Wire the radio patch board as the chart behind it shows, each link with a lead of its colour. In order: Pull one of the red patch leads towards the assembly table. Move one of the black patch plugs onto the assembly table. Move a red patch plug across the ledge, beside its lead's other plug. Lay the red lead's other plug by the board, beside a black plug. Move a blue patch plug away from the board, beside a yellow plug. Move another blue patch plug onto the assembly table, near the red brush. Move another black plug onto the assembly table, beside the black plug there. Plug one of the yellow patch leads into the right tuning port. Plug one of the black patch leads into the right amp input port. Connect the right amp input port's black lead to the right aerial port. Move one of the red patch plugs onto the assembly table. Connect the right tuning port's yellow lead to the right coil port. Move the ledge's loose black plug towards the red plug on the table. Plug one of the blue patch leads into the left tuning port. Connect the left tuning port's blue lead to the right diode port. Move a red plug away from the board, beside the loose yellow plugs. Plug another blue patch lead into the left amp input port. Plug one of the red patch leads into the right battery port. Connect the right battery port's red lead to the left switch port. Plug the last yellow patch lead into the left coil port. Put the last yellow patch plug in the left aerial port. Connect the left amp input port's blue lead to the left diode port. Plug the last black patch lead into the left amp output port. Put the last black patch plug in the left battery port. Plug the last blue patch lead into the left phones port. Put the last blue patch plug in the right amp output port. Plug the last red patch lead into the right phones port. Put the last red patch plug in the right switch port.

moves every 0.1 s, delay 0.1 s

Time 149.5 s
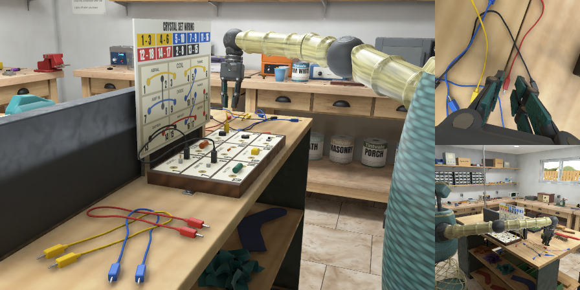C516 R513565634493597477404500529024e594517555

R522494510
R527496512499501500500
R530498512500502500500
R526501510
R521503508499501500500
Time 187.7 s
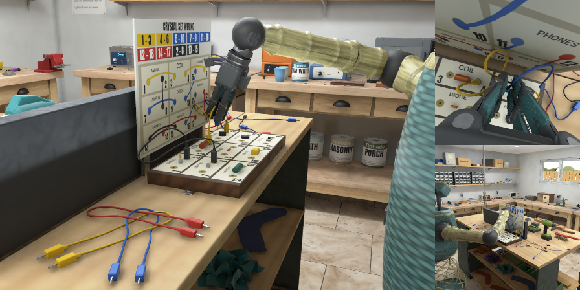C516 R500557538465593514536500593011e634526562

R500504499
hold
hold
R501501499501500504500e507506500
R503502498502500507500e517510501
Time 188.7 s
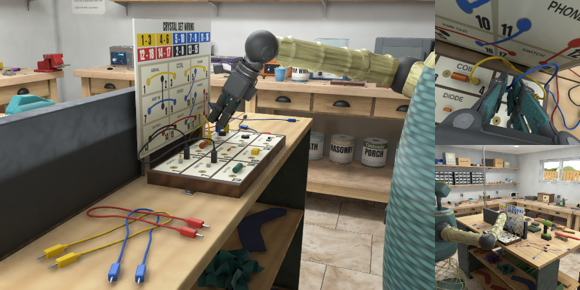C516 R502560537453587517536501593011e642530562

R500505499
R500503499
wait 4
R500501500
hold
hold
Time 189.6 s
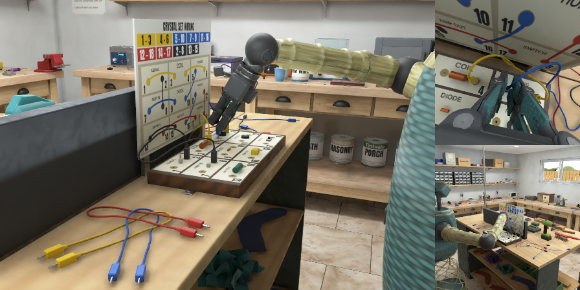C516 R502561537453587517536501593011e643531562

hold
R500502500
R500504500
R500504500
R500504500
hold
R500503500500500500513
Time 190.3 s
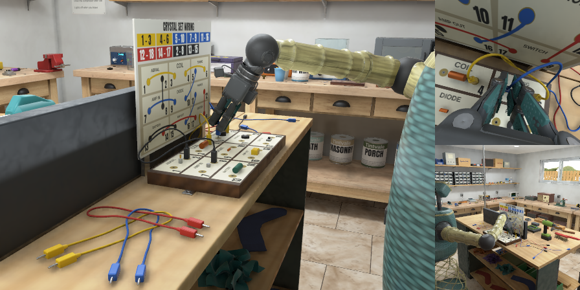C516 R502562537453586517536501593011e643531562

hold
hold
hold
R499499499500500499500
R497500500499500496500
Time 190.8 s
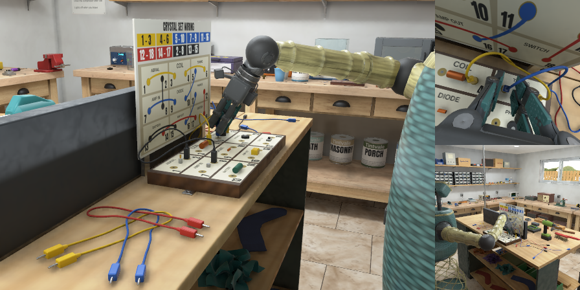C516 R502563538453586517536501593024e643531562

R495500501498500493500
R494500502497501491500
R495500501497501492500
R497500500499500495500
Re494502500
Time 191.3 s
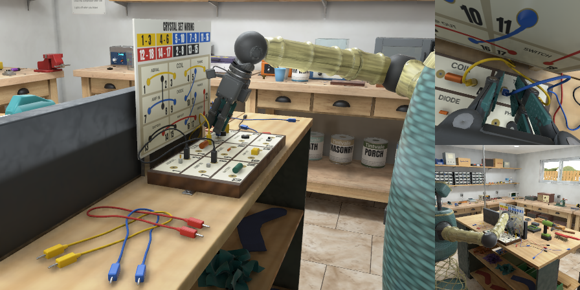C516 R500563538463592514537501593024e636529563

hold
hold
hold
hold
R500499500500500500476
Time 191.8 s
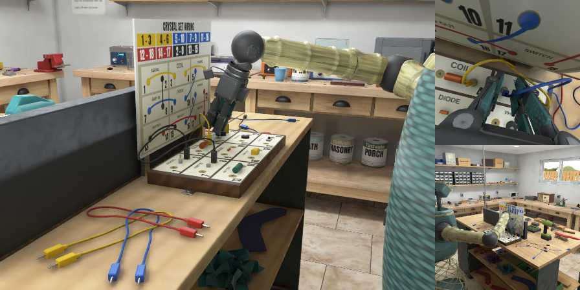C516 R500563538465593514536500593024e634529563

hold
hold
hold
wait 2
R499503499
R499506499
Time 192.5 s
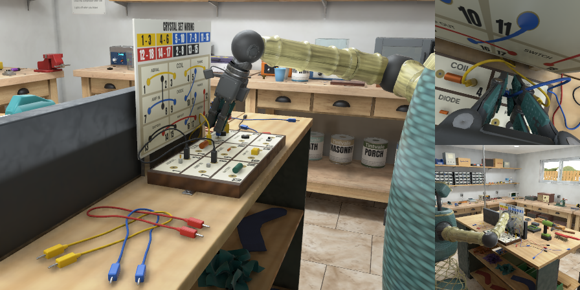C516 R500563538465593514536500593011e634529563

R499510500
R498512500
R498513500
R498514500
hold
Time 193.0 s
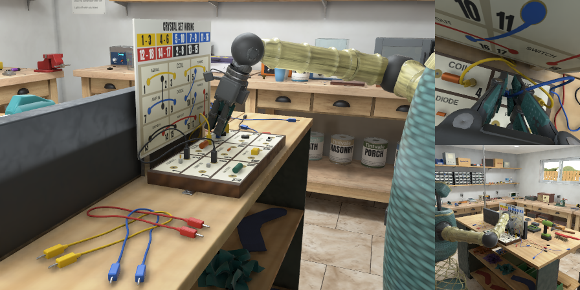C516 R500565538465593514536499593011e634530563

hold
R499505500
R500500500
R500499500
R500498499
hold
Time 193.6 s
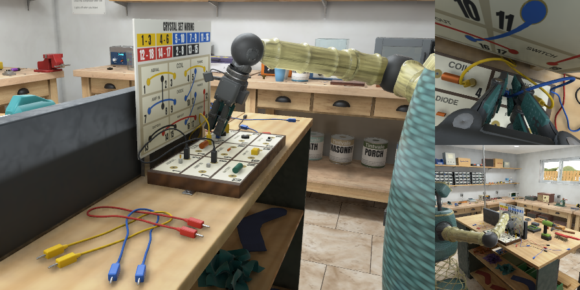C516 R500565538465593514536500593011e635529563

hold
hold
R500497499
R500496499
hold
hold
R500496499500500500513
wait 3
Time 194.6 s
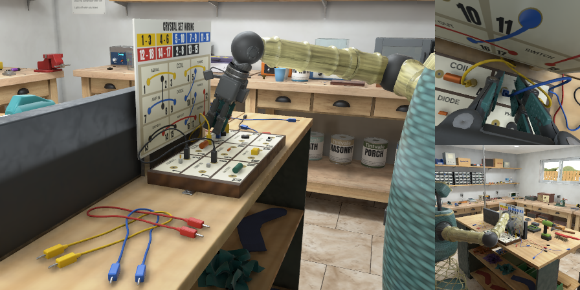C516 R500563538465593514536500593024e635529563

R501499499
R502494499e500501500
R506487497e503500500
R511480495499500498500
R518474492498500495500
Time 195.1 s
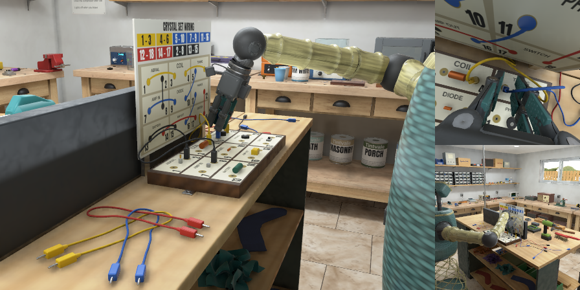C516 R502560538465593514536500593024e635529563

R525471489497500491500
R526467489496500489500e500485498
R522463491495500489500e495485498
R516460494496500491500
R511459494499501494500
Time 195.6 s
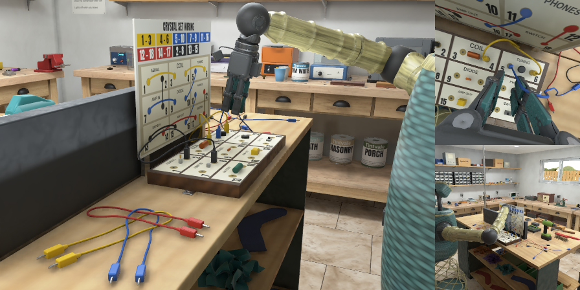C516 R512549534483598505536501593023e635523562

R508461494501501498500
R505477497
hold
R503486499
hold
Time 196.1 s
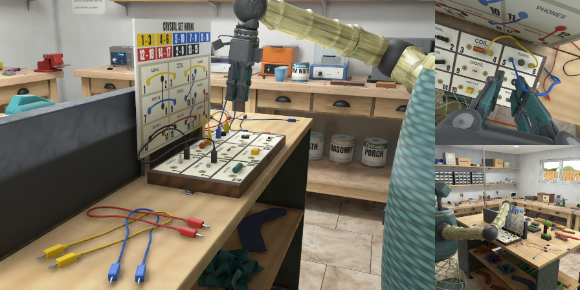C516 R515540533488599503536501593024e633517561

hold
hold
hold
hold
hold
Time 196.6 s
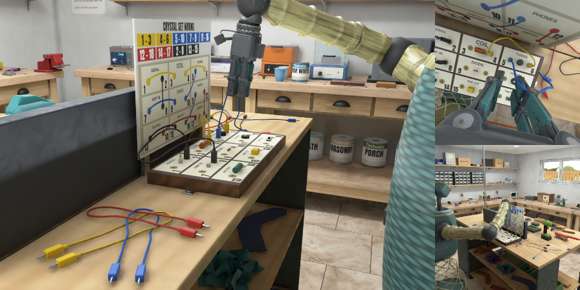C516 R515538533487599505536500593024e633517561

hold
hold
hold
hold
hold
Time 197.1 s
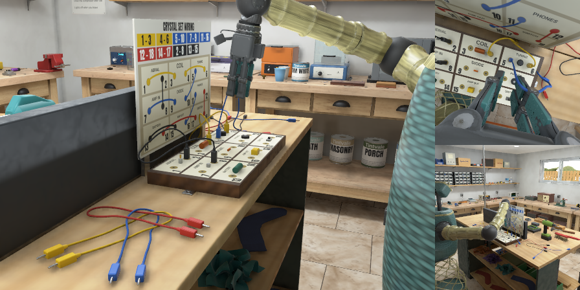C516 R515538533487599505536500593024e633517561

hold
hold
R504496501500497500500
R509493504501493501500
R515490512501488502500e518505500
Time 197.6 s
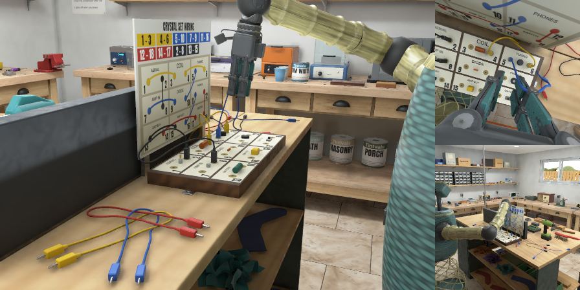C516 R516537533487599505533500594024e634517561

R519489520501483502500e523508500
R521492531501478502500e528511500
R521496539502474503500e530512499
R518502544502473503500e528511498
R513510546501472503500e521514499
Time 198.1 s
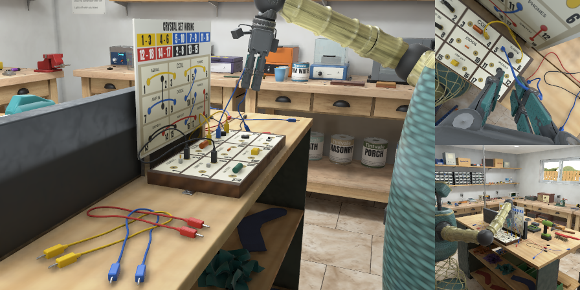C516 R526535549481598500496499600024e646521561

R506519544500472503500
R501527540500472503500
R497534531501473503500
R494537523501473503500e497517502
R493536514500476502500
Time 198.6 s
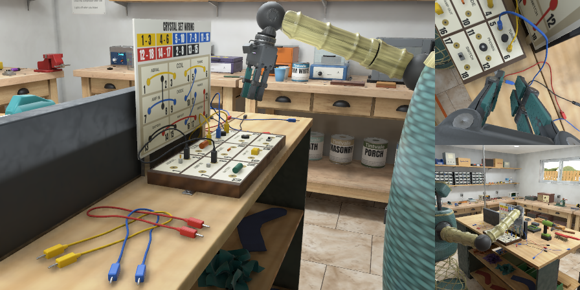C516 R527548569479597490447498585024e653529561

R494531507500480501500
R496522502500485501500
R498513499500491501500
R499506499500496501500
hold
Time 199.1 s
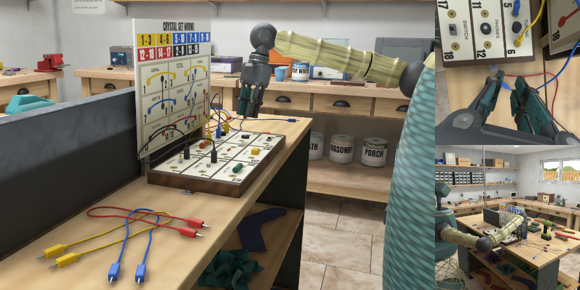C516 R525561573481597483425497566024e651534562

R500499499
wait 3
R499500499
hold
R500500500
R500500500
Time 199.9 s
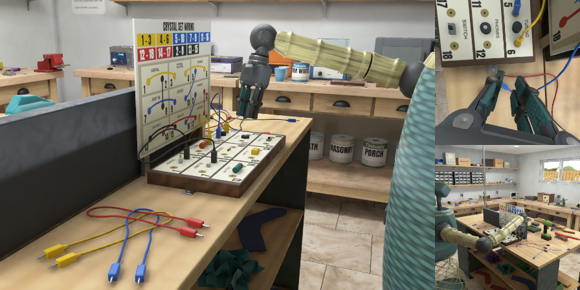C516 R525561573480597483425497566024e651534562

hold
hold
R500499499500503499500
R500500500501507499500
R499501501501512499500
R499502502501517498500
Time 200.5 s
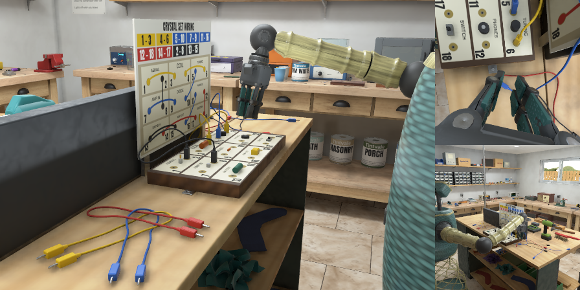C516 R525561573480597484428497570024e651534562

R499502502502523497500e500501500
R499502502502527496500
R499503503502529496500
R499503503501529496500
R499503502501528496500e494500501
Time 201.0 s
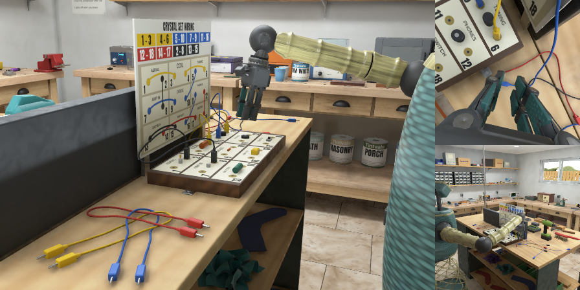C516 R525563574481598495464498593024e652533562

R499503502500529496500
R499503502500529496500
R499502502500528496500
R499501502499528496500
R500502502498529496500e491499501
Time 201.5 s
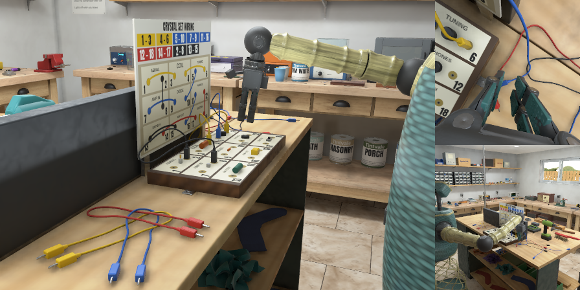C516 R524565576489599504521498598024e647531562

R500502502498529497500
R499503502498529497500
R499502502498529497500e491499501
R499502501497528497500
R500502501497524498500
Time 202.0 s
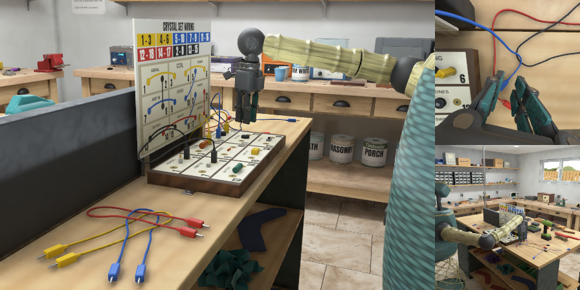C516 R524566577497600503569499573024e643531562

R500501501498520498500
R499500500499515499500e497501500
R499500500499510500500
hold
hold
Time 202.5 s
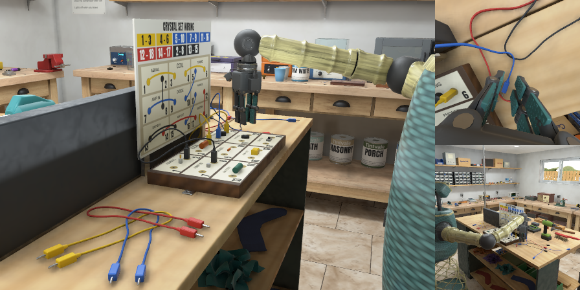C516 R524567578500600500587500549024e641530562

hold
hold
hold
R500503499
R500506499
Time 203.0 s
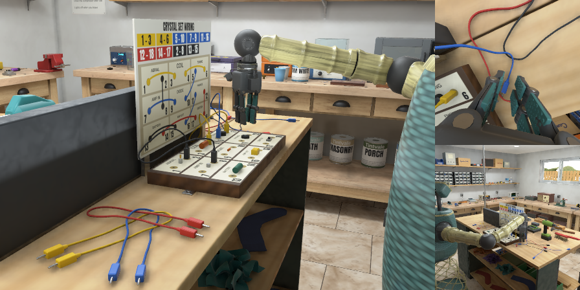C516 R524567578500600500587500549024e641530562

R500510500
R500514501
R500516500
R500514500e500509501
R500510499e499508501
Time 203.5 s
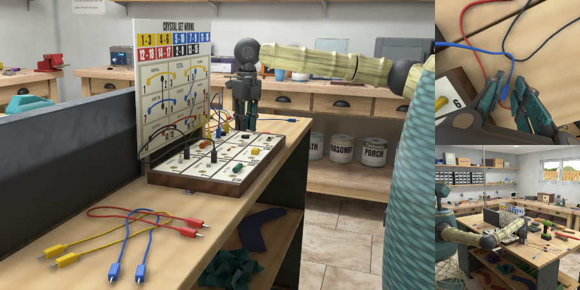C516 R524574578500600500587500550024e642532563

R500508499e502503500
hold
hold
hold
R500500500500500499485
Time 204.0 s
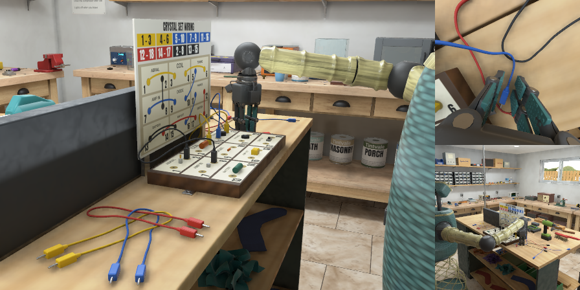C516 R524576578500600500587500549024e643534563

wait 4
R500500499500500500497
hold
hold
hold
R500495499500501500494
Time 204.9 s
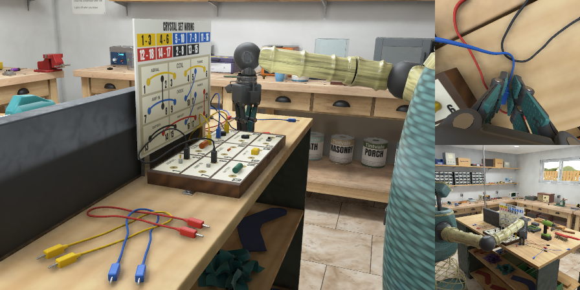C516 R524577579500600500587500549011e642534563

R499490499501501501494
R499483498505504503494
R499479496510507505500
R498478495516511507500
R498482494520515508500e509495498
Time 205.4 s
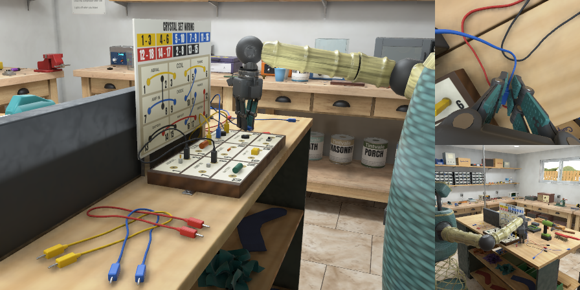C516 R524571578496600507590500544011e644531562

R497486492523516507500e504497499
R496490490524516506506e496496500
R496495488522515505500e490497501
R496503487519513503500
R498508489514509501500
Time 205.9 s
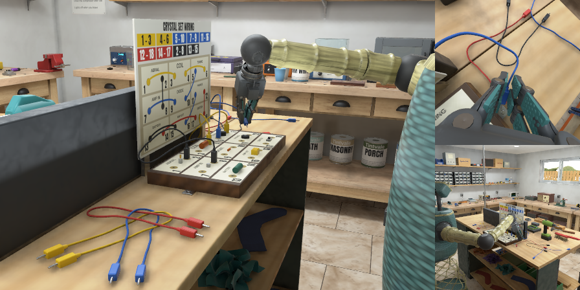C516 R522564573492587548599500517011e645529562

R499509490508505500500
R500504490501502500500
R500498490496501500500
R500494490492500500500
R499492488490500499500
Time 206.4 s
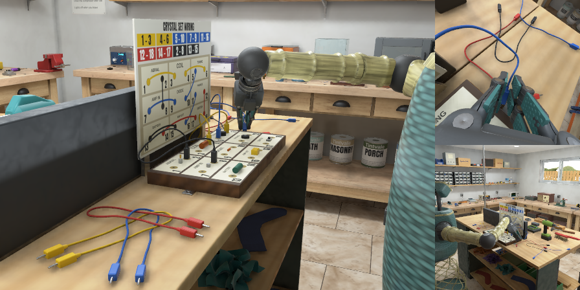C516 R522567569496581558600500507012e641529562

R499492486488500499500
R499493486488500500500
R500495488489500500500
R500495490491500500500
R499493493494500500500
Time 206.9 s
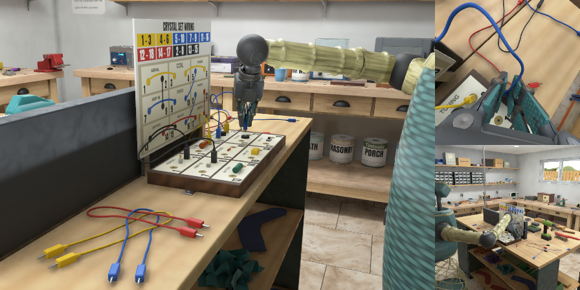C516 R522564563497590543600500507012e641528562

R499488496496499500490e499500500
R499478498498497500500e500498500
R499469499499494500500e501485498
R498460497500490500500e503473496
R498453494500487500500e503475496
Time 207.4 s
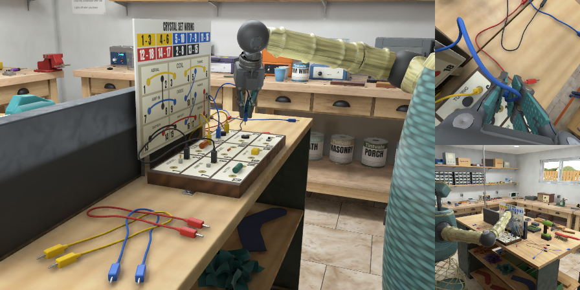C516 R522555562496593537599500512011e641525562

R497452490500485500500e501483497
R496454487500483500500
R493466477500483499500
R490477464500483500500
R487490454500483500500e488495500
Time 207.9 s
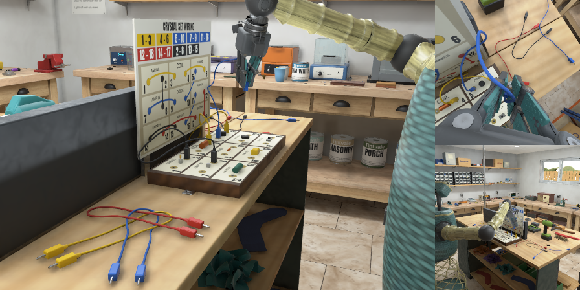C516 R520532555486593534592500539011e641514560

R487497450500483500500e485497500
R486501448500483500500e483497500
R486502447499483500500e482495499
R488507453499482500500e485499500
R490514462499482500500e490504501
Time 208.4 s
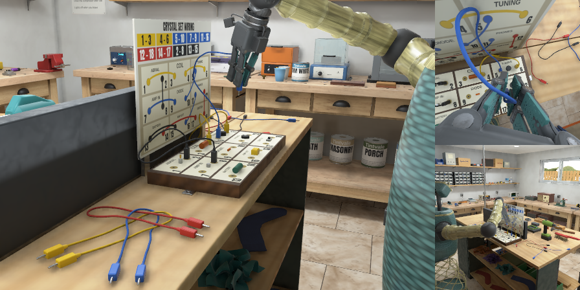C516 R513530526475593528573499568011e631511560

R494526477499483500500e500512503
R496535487499483500500e506519504
R498540493499483500500e511524505
R499539495499484500500e511523504
R499536495500486500500e509519503
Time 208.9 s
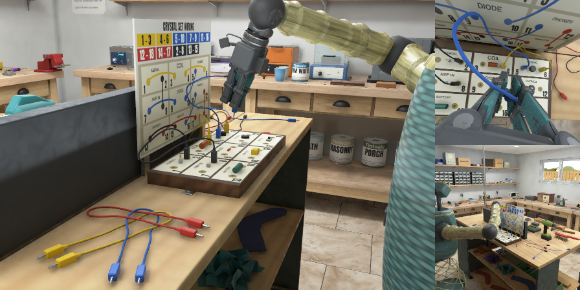C516 R511544517468593519551499586011e632518561

R499530496500489501500e509515502
R500521497e506510501
R500512499500498500500e502507501
R500505500e499503500
hold
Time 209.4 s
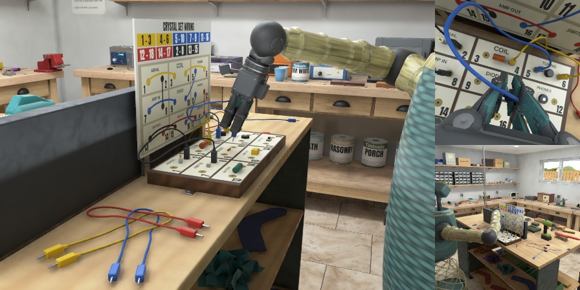C516 R510558515465593514536500593011e636525562

hold
R499502500498500497500
R498504501496500493500
R497505502495500492500
R497504501496500492500
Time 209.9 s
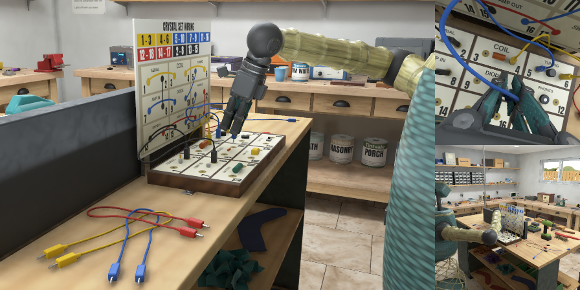C516 R510559516470595511536501593011e634525562

R499503500
R499503500499500498500
R500504499
R500504499
R500503499
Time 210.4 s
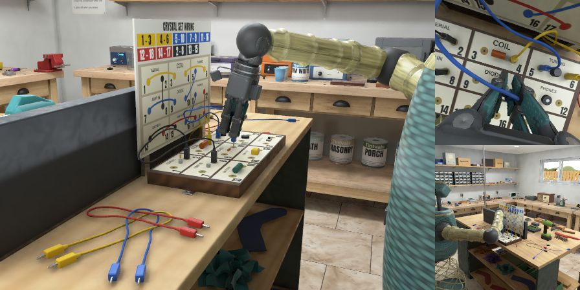C516 R510561516477597507536502593011e630524562

hold
hold
R500504500
R500507500
R500509500
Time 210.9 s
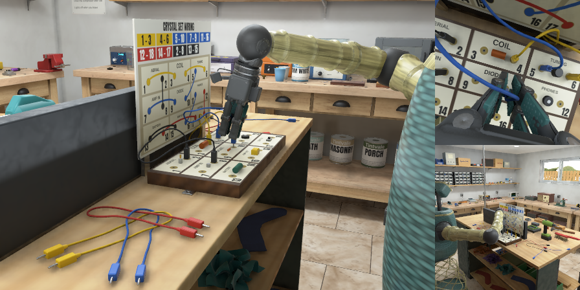C516 R509563516477597507536502593011e631525562

R500510499500500500500
R499512500e500508501
R499515500
R499513500
hold
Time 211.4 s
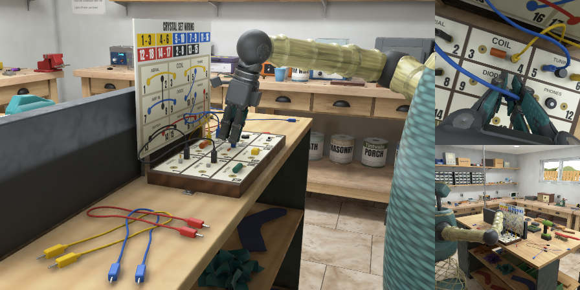C516 R509565516477597507536502593011e631526562

R500505499
R500500499
R500499499
R500498499
hold
hold
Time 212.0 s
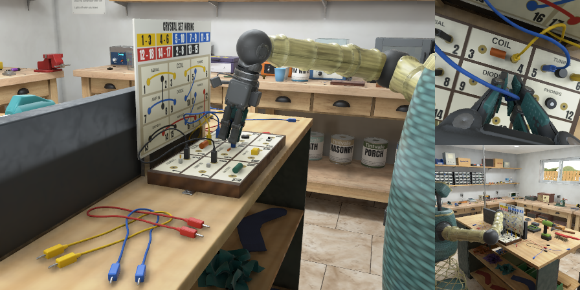C516 R509565516477597507536502593011e631526562

R500498499500500500513
hold
hold
hold
R501498500
R502493499
